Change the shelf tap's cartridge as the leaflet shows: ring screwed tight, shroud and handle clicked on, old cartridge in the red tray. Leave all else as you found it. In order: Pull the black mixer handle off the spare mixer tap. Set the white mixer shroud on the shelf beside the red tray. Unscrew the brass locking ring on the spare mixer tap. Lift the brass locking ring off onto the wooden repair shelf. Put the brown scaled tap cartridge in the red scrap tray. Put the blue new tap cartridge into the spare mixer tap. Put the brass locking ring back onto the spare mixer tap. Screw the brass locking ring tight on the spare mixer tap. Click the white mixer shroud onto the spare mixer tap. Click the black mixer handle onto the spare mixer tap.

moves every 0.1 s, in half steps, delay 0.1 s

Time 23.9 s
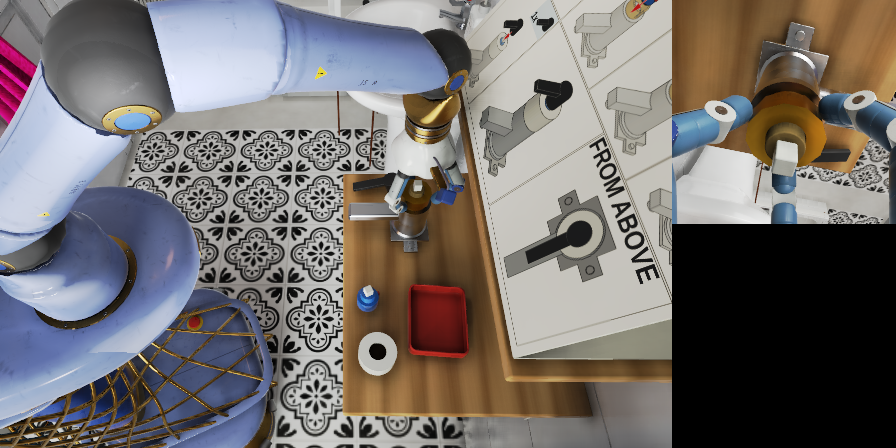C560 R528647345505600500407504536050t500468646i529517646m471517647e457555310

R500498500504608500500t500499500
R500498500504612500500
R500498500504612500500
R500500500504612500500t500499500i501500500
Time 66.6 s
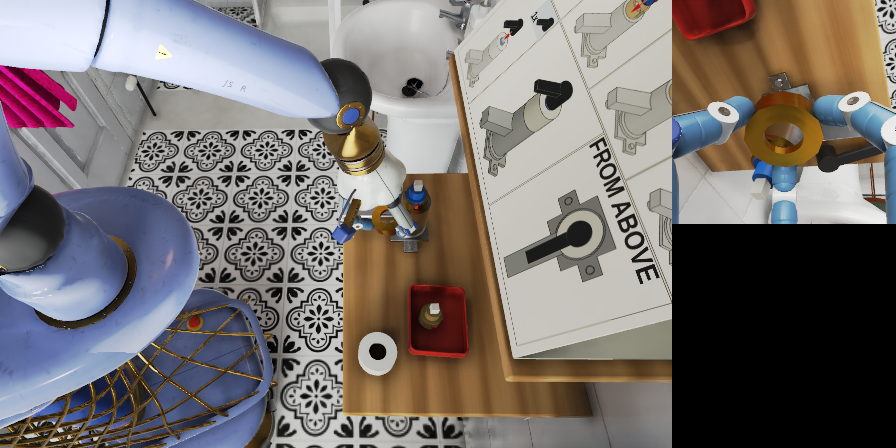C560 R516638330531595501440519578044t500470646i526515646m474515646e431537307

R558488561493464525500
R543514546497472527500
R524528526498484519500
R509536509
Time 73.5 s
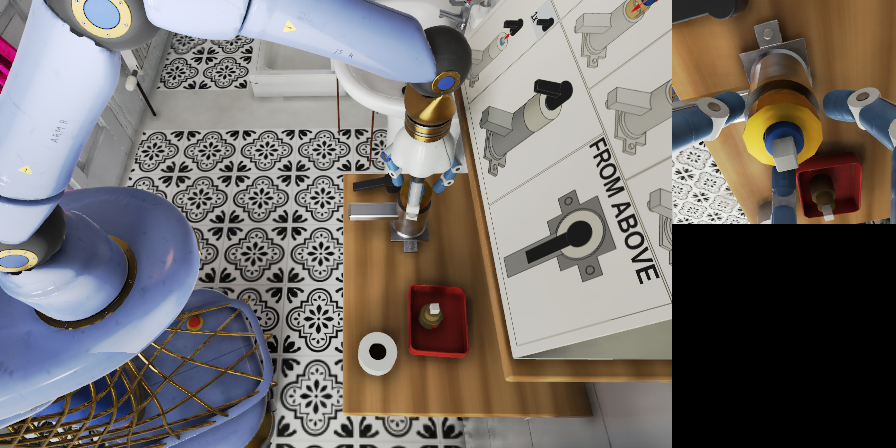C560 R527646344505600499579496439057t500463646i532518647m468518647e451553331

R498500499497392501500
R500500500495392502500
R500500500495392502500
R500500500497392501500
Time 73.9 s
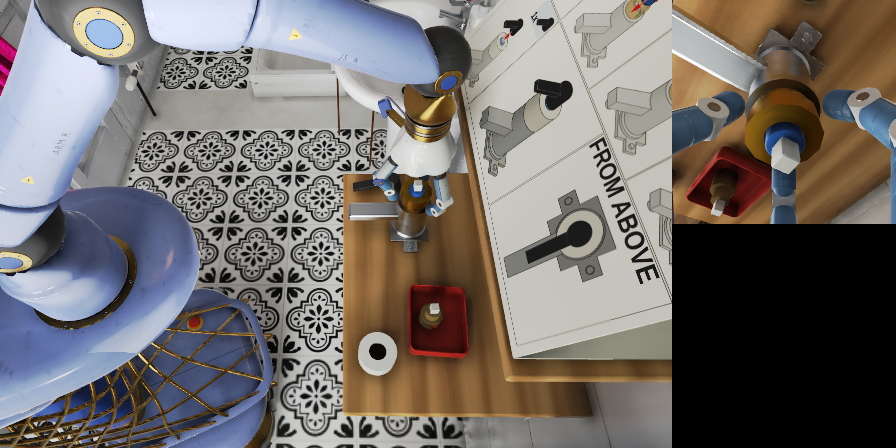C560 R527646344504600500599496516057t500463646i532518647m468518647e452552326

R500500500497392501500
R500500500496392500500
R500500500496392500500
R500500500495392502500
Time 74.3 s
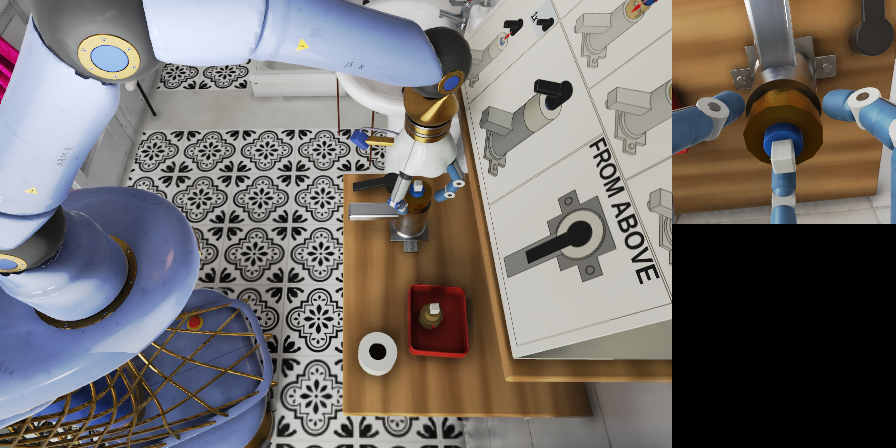C560 R527646344505600500555497584057t500463646i532518647m468518647e453552321

R500500500495394502500
R500500500497394501500e508506468
R498500499497392501500
R501500498496392500500
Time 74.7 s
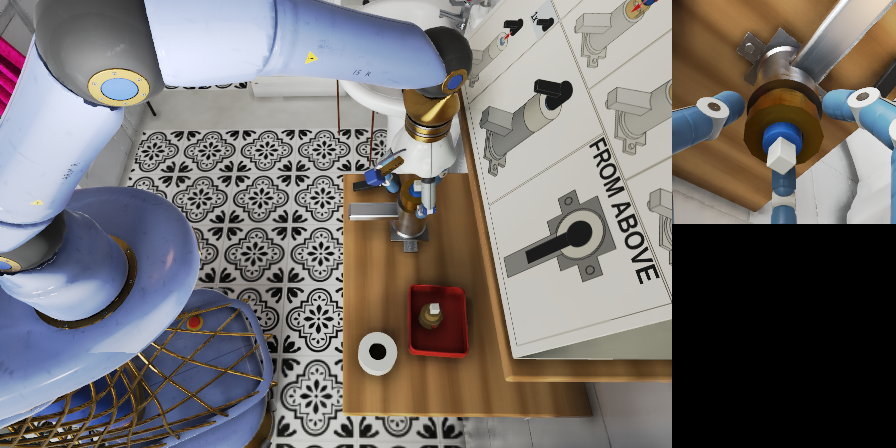C560 R527646344504600500477501597057t500463646i532518647m468518647e455553315

R500500500496392500500
R500500500496392500500
R500500500496392500500
R500500500497400501500
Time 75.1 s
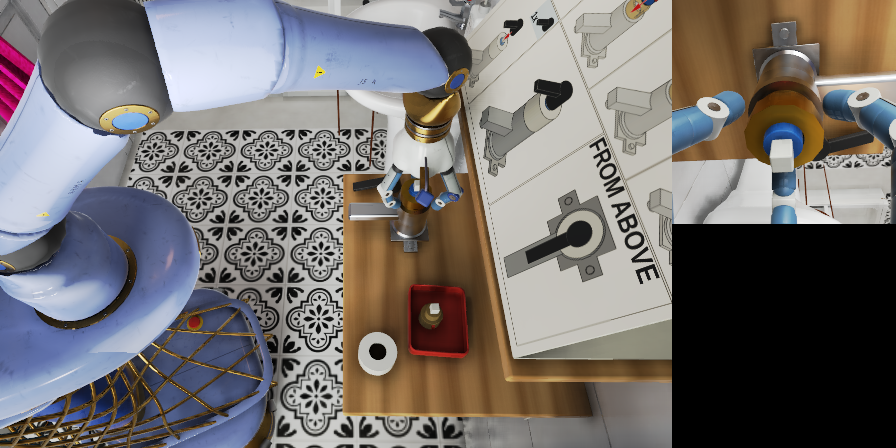C560 R527646344504600500413504549058t500463646i532518647m468518647e457555310

R500500500497438501500
R500500500500478500500
hold
hold
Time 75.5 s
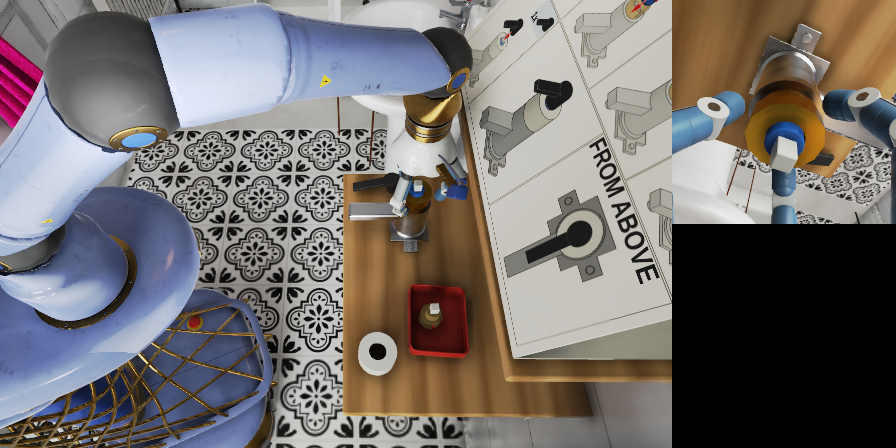C560 R527646344504600500401504513057t500463646i532518647m468518647e458556307

R498500499500502500500t500502500i497499500m502499500
R498500499500504500500t500508500i492496500m507496500
R500500500500510500500t500511500i489494500m510494500
R500500500500514500500t500503500i498499499m502499500
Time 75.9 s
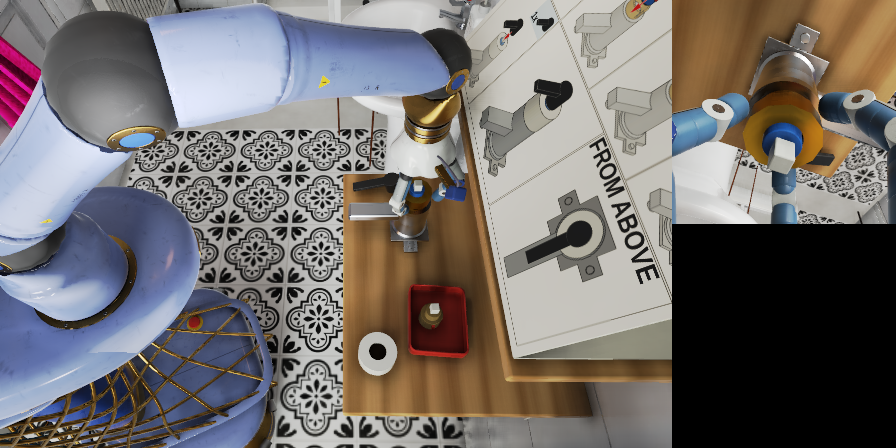C560 R527646344504600500401504515048t500468646i528516647m472516647e458556307

R500498500500524500500t500503499i493496497m506496498
R500500500501538498500t500509496i485492493m513492494
R500500500503566499500t500515494i479489491m519488491
R500498500504592500500m518489492
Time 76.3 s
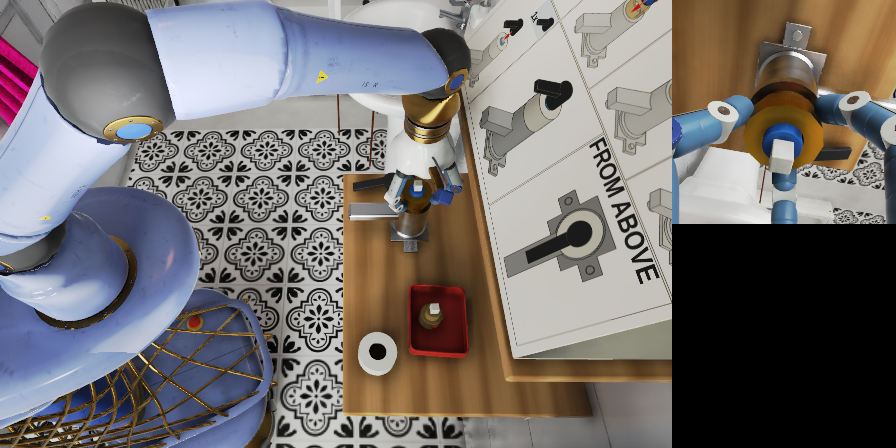C560 R527646344505600500408504539045t500470646i527515646m474515646e457556308

R500498500504604500500
R500498500504608500500
R500498500504608500500i481490492
R500498500503608499500
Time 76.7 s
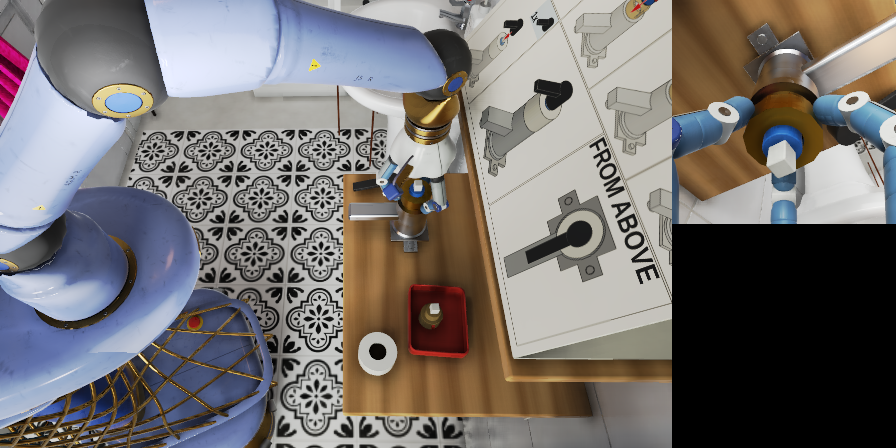C560 R527646344504600500462501593044t500470646i526515646m474515646e456554313

R500498500503608499500
R500498500505606498500
R500498500505606498500
R500498500504608500500
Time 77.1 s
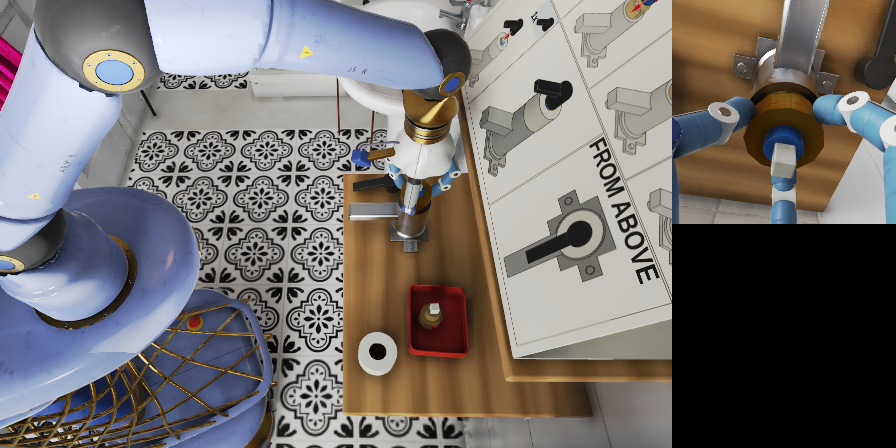C560 R527646344504600500541498591044t500471646i526515646m474515646e454553318

R502498501504608500500
R500498500503608497500
R500498500503608497500
R500498500505608498500
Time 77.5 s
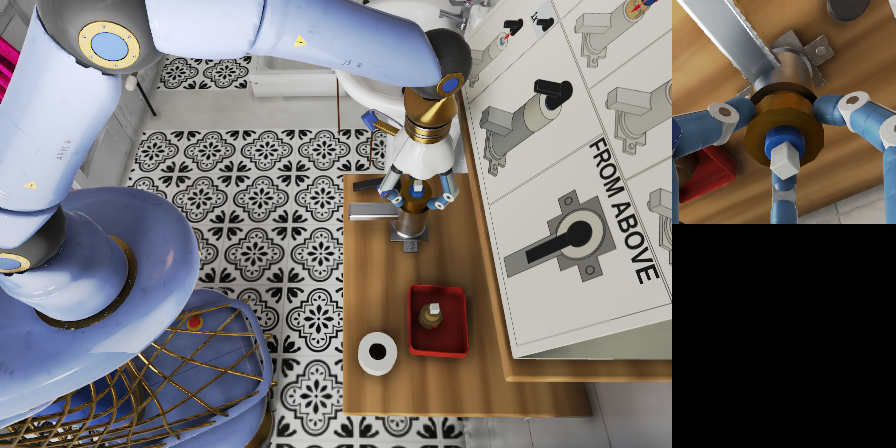C560 R527646344504600500595496532044t500471645i526515646m474515646e453553324

R501498498505606498500
R501496498503606497500
R500496500503608499500t500512496i480491492
R500498500503608497500
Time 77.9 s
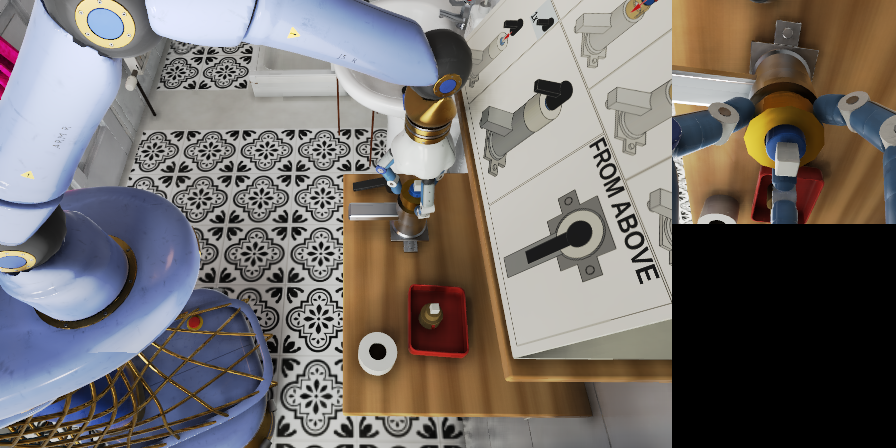C560 R527647344504600500588497453044t500471645i527515647m474515646e451553329

R501498498503608497500
R501496498503608497500
R501498498503608499500
R500498500503606499500
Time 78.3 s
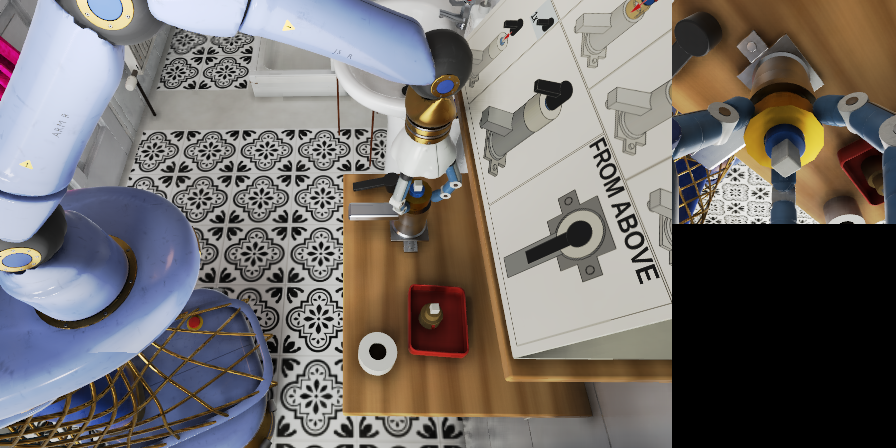C560 R527647344504600500526499403044t500470646i526515647m474515646e450554334

R500496500503606497500
R498496499503608497500e492502518
R498498499503608497500
R500496500503600499500
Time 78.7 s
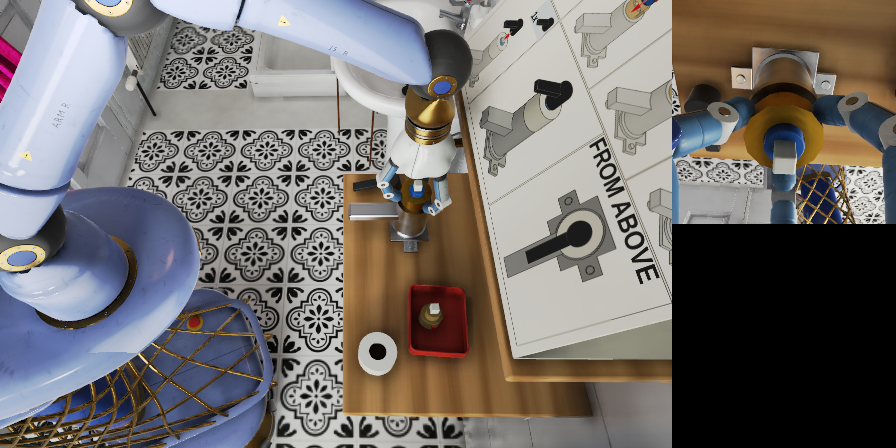C560 R527647344504600500448502415044t500470646i526515647m474515646e449555339

R500496500503562499500
R500496500500522500500
hold
hold
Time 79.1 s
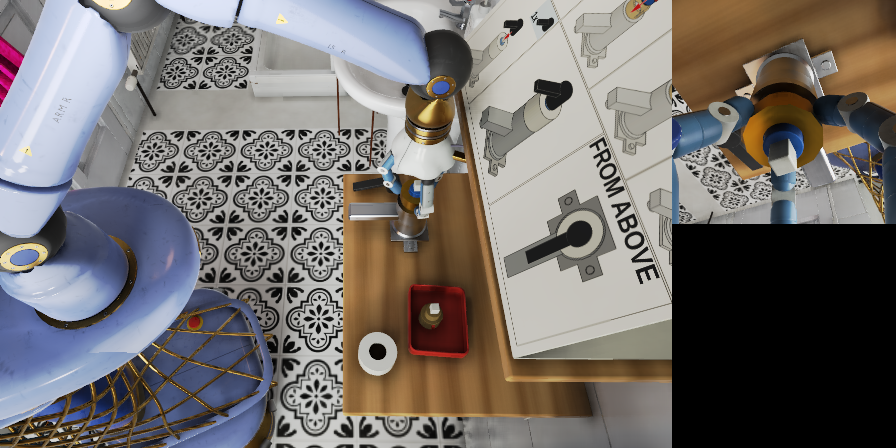C560 R527647344504600500419503441044t500470646i526515647m474515646e449556342

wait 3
R500494500
hold
hold
R500494500501498498500t500507498i490495496m510495496
R500494500501496498500t500499500i500499500m501500500
R500494500498494499500i501500500m499500500
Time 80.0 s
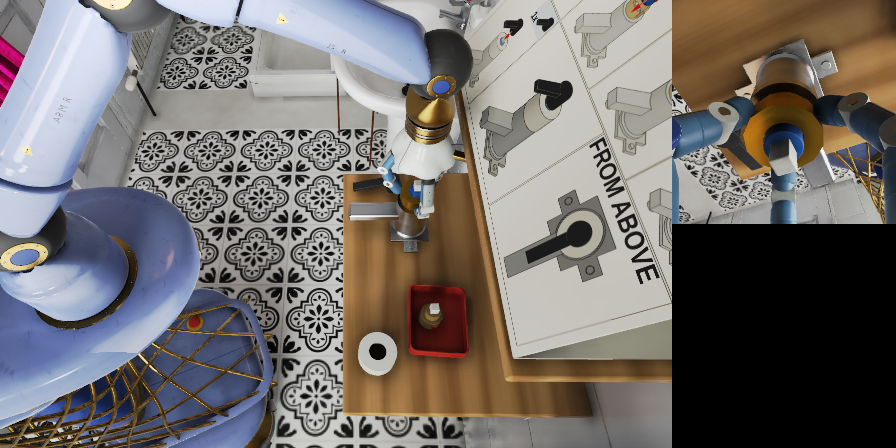C560 R527647344504600500420503440045t500470646i526515647m473515646e449556342

R500494500498490499500t500498500i501500500m499500500
R498498499500482500500t500498500i501501500m499501500
R498500499499468502500t500497500i502501500m499501500
R500500500497436501500i503502500m497502500
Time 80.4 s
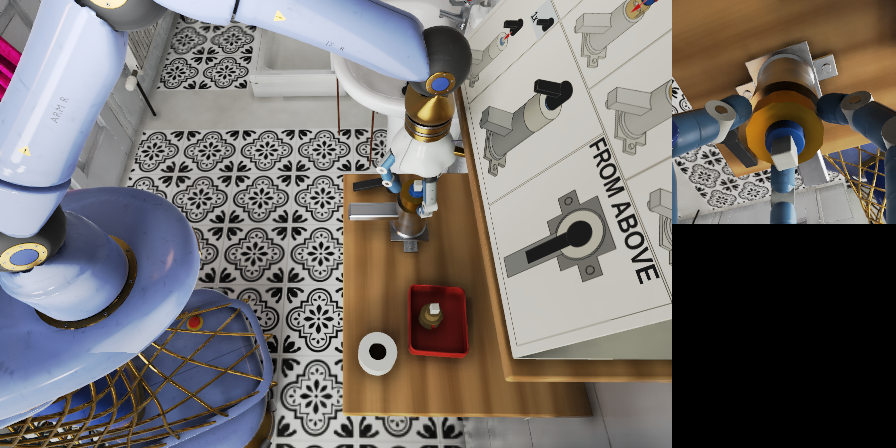C560 R527646344505600500426504433049t500468646i528516647m471516647e448555341

R500500500496408500500t500498500i504502500
R498500499496394500500t500498500
R500500500496392500500
R500500500496392500500m500501500
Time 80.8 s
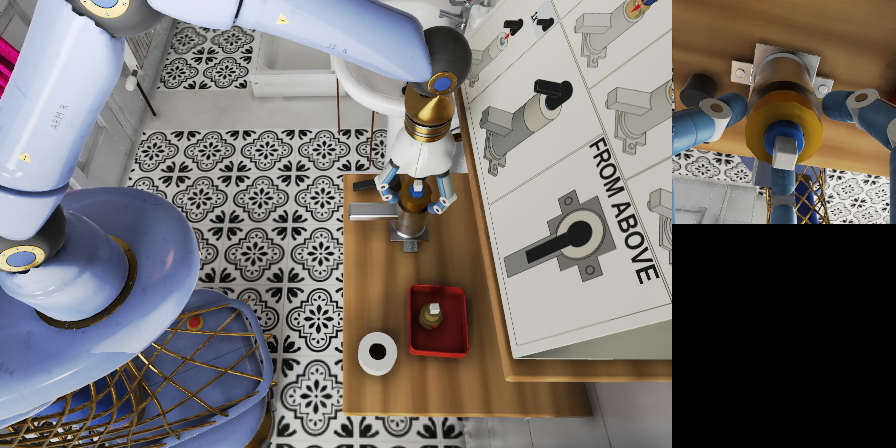C560 R527646344504600500478501402056t500465646i532518647m468518647e449554337

R500500500495392502500t500499501
R500500500497392503500
R500500500497392501500t500499500i500500499
R499500497497392501500
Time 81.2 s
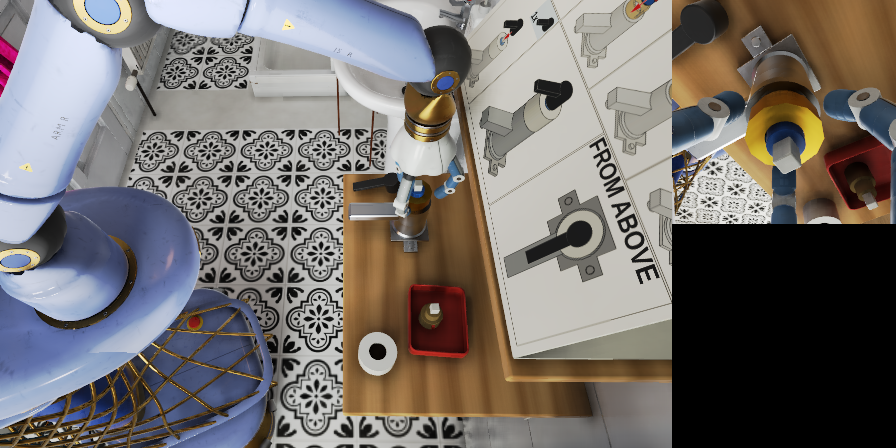C560 R527646345504600500557497418058t500463647i532518647m468518647e451553332

R498498499496392500500
R500500500496392500500
R500500500495392502500
R502500501497392503500
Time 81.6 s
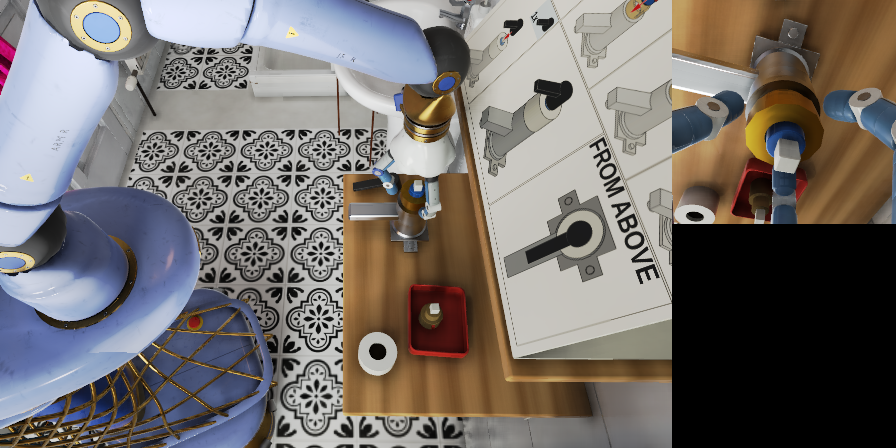C560 R527646344505600500599495486058t500463646i532518646m468518647e451552327

R500500500497392501500
R500500500496392500500
R499498502496392500500
R499500502495392502500
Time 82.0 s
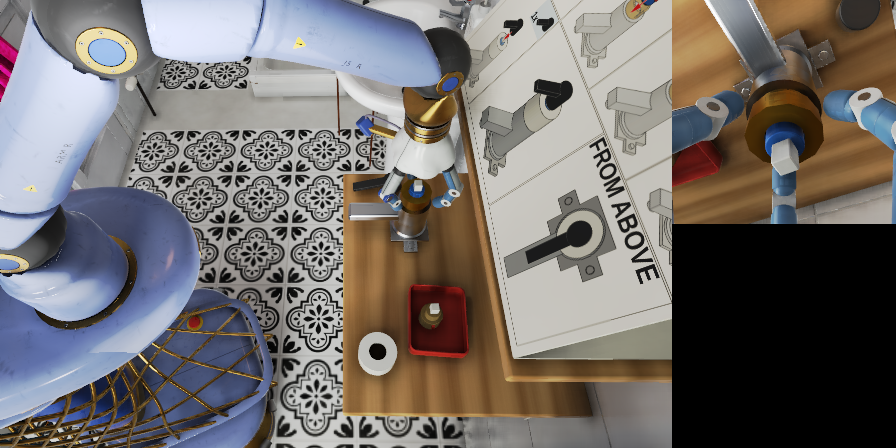C560 R527646344505600500578496563058t500463646i532518646m468518647e453552322

R498500499495394502500
R500500500497392501500
R500500500497392501500
R501500498496392500500
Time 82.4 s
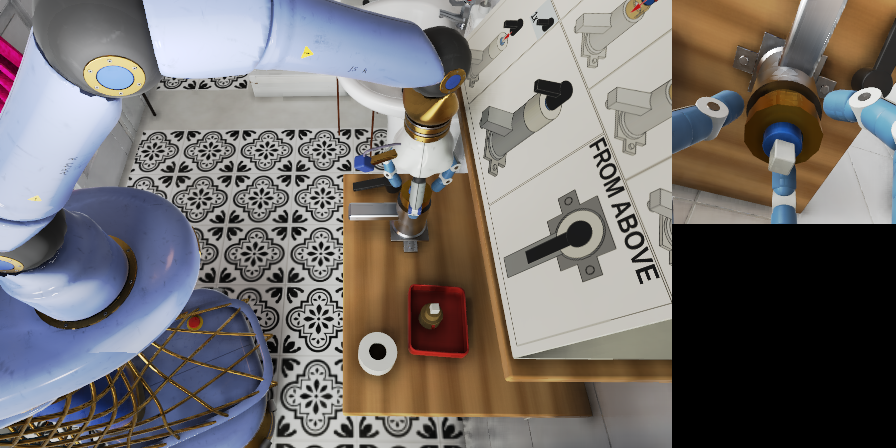C560 R527646345504600500507500600058t500463646i532518646m468518647e454553317

R500500500496392500500
R500500500496392500500
R500500500496392500500
R500498500496394500500
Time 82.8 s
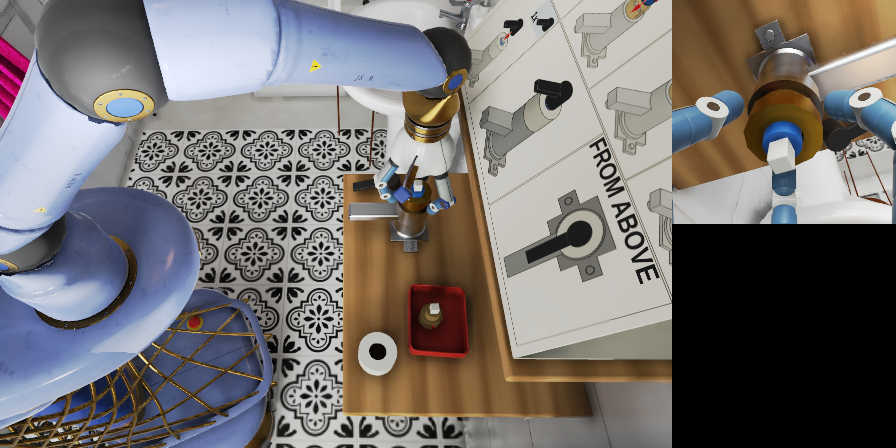C560 R527646344504600500432503573058t500463646i532518646m468518647e456555311

R500500500497400501500
R500500500497438501500
R500500500498478499500
hold
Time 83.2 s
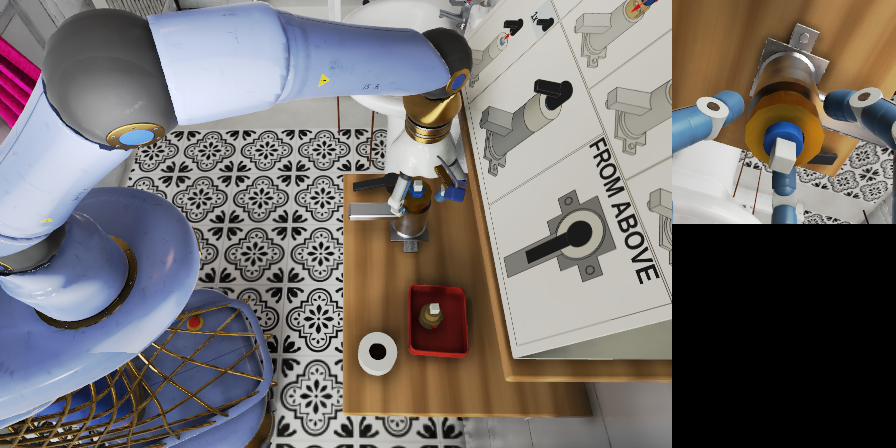C560 R527646344504600500401504514058t500463646i532518646m468518647e458556307

hold
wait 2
R500500500
R500502500
hold
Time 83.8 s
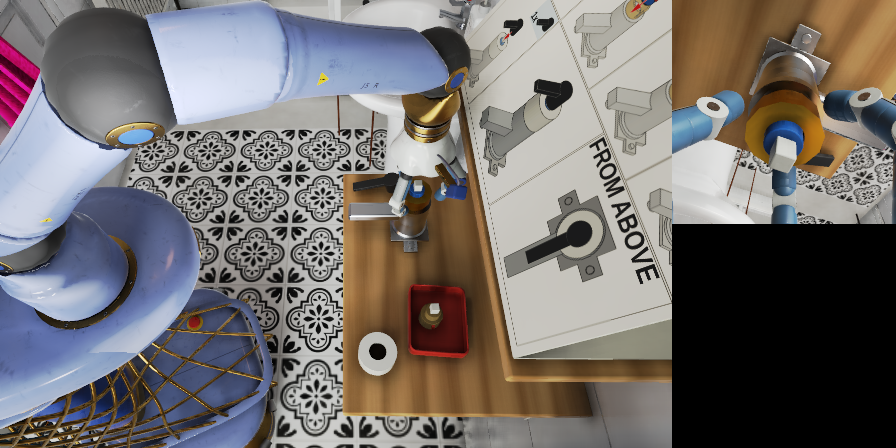C560 R527646344505600500401505513058t500463646i532518646m468518647e458556307

hold
hold
R500500500502502501500t500505500i496498500m505497500
R500500500502504501500t500511500i491495500m510494500
R500500500500508500500t500512500i490494500m510494500
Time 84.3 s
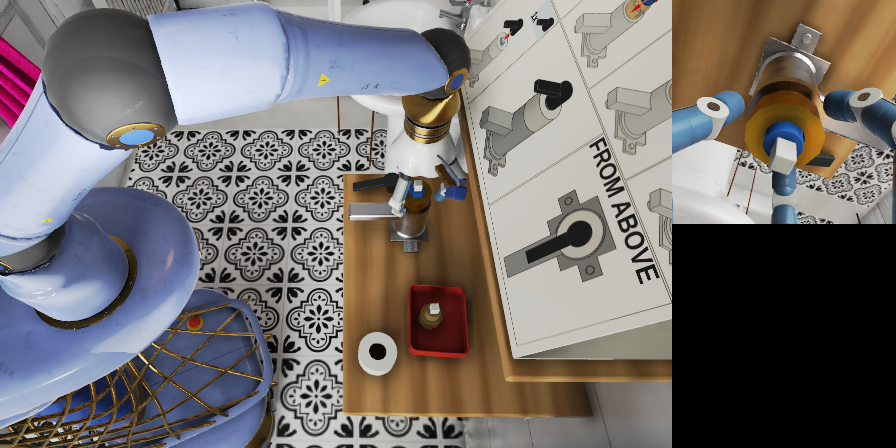C560 R527646345504600500401504513056t500464646i532518646m469518647e458556307

R500498500500514500500t500505500i495497500m505497499
R500500500500524500500t500504498i493497498m507495497
R498500499500538500500t500510496i485493494m514491493
R498500499503566499500t500516494i479489491m520487490
